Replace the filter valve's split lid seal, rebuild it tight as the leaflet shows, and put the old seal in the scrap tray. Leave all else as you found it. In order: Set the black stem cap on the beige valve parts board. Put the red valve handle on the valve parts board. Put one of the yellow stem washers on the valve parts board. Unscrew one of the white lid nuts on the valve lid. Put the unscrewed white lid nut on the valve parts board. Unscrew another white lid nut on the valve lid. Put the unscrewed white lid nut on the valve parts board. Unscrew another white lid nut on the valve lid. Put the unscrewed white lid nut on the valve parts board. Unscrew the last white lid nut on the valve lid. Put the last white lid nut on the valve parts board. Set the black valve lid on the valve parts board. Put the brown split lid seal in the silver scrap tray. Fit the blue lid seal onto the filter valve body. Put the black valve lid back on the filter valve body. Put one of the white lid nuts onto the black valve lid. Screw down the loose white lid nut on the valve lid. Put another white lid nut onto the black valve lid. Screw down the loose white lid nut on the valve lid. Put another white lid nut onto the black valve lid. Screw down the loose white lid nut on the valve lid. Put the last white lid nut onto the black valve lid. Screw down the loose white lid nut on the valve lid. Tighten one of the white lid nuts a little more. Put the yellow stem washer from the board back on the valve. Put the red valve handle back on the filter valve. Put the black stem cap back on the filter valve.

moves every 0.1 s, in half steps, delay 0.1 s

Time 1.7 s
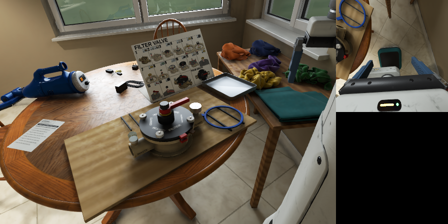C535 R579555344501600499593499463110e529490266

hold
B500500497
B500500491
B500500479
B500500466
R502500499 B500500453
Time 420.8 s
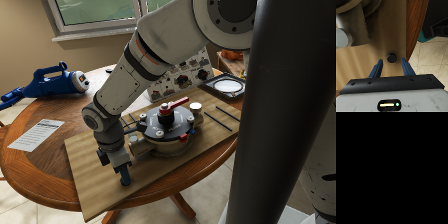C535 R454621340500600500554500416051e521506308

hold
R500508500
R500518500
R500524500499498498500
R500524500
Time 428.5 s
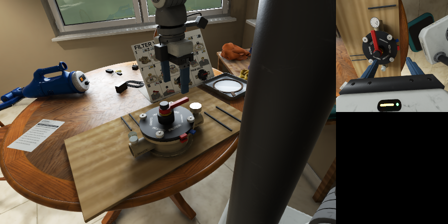C535 R499564371500600500554500416080e557492300

hold
hold
hold
hold
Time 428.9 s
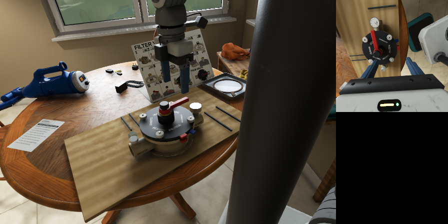C535 R499564370500600500554500416080e557492300

hold
hold
hold
hold
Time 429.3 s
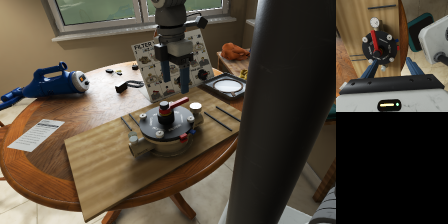C535 R499564371500600500554500416080e557492300

done
